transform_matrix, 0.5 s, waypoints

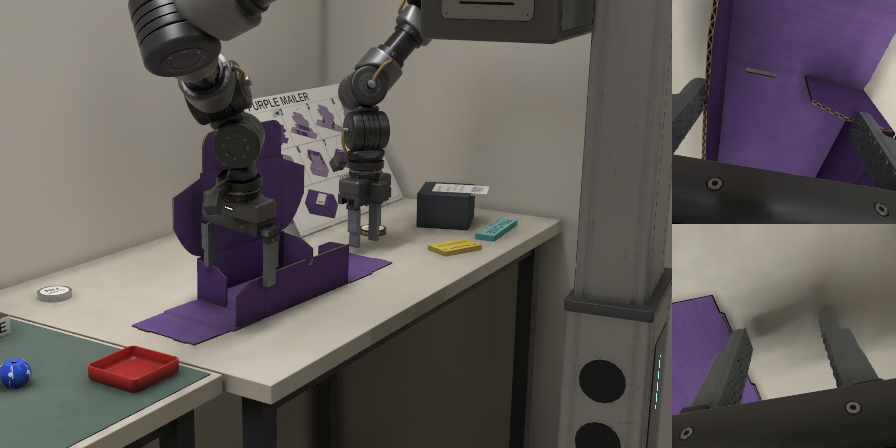R 422 -336 25, 1 0 -100, -21 -98 0, 53. L 454 83 74, 7 -9 -99, 98 -18 9, 110. Base. Camera -333 1409 540, 41 -88 -25, -91 -42 0
right matrix: 0.978 -0.211 0.005 0.422 -0.211 -0.978 0.002 -0.336 0.005 -0.003 -1.000 0.025; gripper: 0.053
left matrix: 0.183 0.980 0.074 0.454 0.980 -0.177 -0.090 0.083 -0.075 0.089 -0.993 0.074; gripper: 0.110
base: 0.000 0.000 0.000

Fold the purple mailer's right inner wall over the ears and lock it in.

right matrix: 0.982 -0.187 -0.002 0.435 -0.187 -0.982 -0.001 -0.333 -0.001 0.002 -1.000 0.010
left matrix: 0.182 0.983 0.017 0.453 0.981 -0.180 -0.077 0.084 -0.072 0.030 -0.997 0.060
base: 0.000 0.000 0.001
